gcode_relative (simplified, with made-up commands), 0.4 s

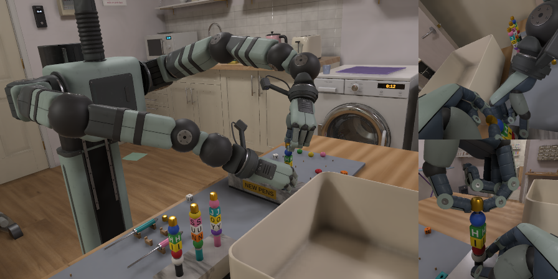R 664 93 67, -6 74 -67, 100 8 0, 3, tips 12 27 105, 14 48 106, 5 37 56, -8 35 50. L 665 95 141, -20 -17 -96, -67 74 1, 2, tips 14 -26 90, 17 -46 92, 5 -37 57, -8 -34 51. Base. Camera 1002 -510 410, -66 68 -32, 74 67 -8

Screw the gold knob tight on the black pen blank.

T1 G91 G1 X0.0 Y0.0 Z0.0 A0.0 B0.0 C0.0 S0.0
T2 G91 G1 X0.3 Y-0.1 Z0.7 A-0.1 B0.0 C-0.3 S4.8
T2 M100 (thumb) 0.1 3.9 1.1
T2 M100 (index) 1.8 -4.6 1.5
T2 M100 (middle) 0.0 0.0 1.1
T2 M100 (ring) 0.0 0.0 1.0
